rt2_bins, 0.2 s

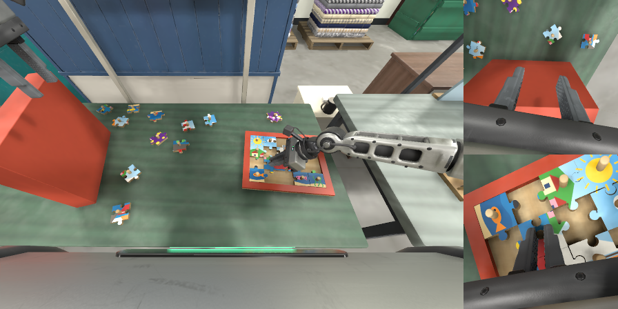R 404 -154 34, 16 55 -82, 96 -28 0, 10. L 409 400 344, 0 0 -100, -100 -7 0, 44. Base. Head 0 57. Camera 110 0 533, 55 0 -84, 0 -100 0

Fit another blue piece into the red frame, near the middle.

0 128 128 128 128 128 128 192 128 128 128 128 128 128 152 128 128 128 128 128
